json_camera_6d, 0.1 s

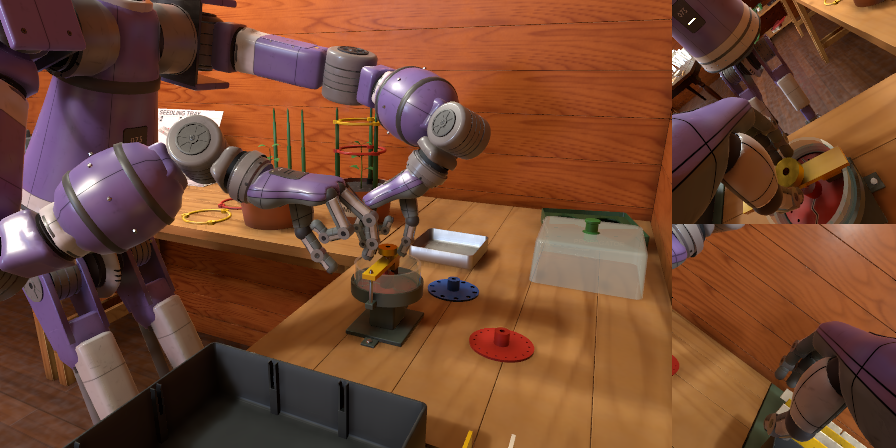R 15 37 624, 46 88 13, 83 -38 -41, 39, tips 15 20 124, 24 74 125, 6 74 126, -10 40 66. L 86 37 845, 0 96 29, 93 11 -35, 33, tips 15 -23 124, 23 -71 125, 7 -71 125, -10 -40 66. Base. Camera 434, -1 -95 -30
{"right": {"position": [0.015, 0.037, 0.624], "rotation": [0.309, -0.291, 0.905, 0.834, -0.376, -0.405], "gripper": 0.039, "thumb": [0.015, 0.020, 0.124], "index": [0.024, 0.074, 0.125], "middle": [0.006, 0.074, 0.126], "ring": [-0.010, 0.040, 0.066]}, "left": {"position": [0.086, 0.037, 0.845], "rotation": [0.371, -0.265, 0.890, 0.929, 0.110, -0.355], "gripper": 0.033, "thumb": [0.015, -0.023, 0.124], "index": [0.023, -0.071, 0.125], "middle": [0.007, -0.071, 0.125], "ring": [-0.010, -0.040, 0.066]}, "base": [0.000, 0.000, 0.000]}

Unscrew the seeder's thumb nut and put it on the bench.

{"right": {"position": [0.015, 0.037, 0.624], "rotation": [0.308, -0.291, 0.906, 0.834, -0.376, -0.404], "gripper": 0.039, "thumb": [0.015, 0.020, 0.124], "index": [0.024, 0.074, 0.125], "middle": [0.006, 0.074, 0.126], "ring": [-0.010, 0.040, 0.067]}, "left": {"position": [0.087, 0.036, 0.845], "rotation": [0.504, -0.258, 0.824, 0.864, 0.146, -0.483], "gripper": 0.026, "thumb": [0.015, -0.028, 0.124], "index": [0.023, -0.067, 0.125], "middle": [0.007, -0.066, 0.125], "ring": [-0.010, -0.040, 0.066]}, "base": [0.000, 0.000, 0.000]}
